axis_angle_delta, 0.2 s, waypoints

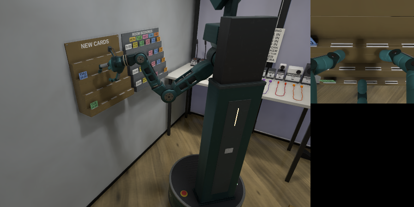R 234 610 1018, 58 58 -58, 41 -81 -41, 68, tips 0 -43 152, 37 21 152, -36 21 152. Base. Camera -862 534 1367, 87 -17 -46, -19 -98 -1

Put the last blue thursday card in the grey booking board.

position: -3.9 3.9 0.1; rotation: 0.77 -0.23 0.60 0.4; gripper: 6.8; thumb: 0.0 0.0 0.0; index: 0.1 0.0 0.0; middle: 0.0 0.0 0.0
base: 0.0 0.0 0.0
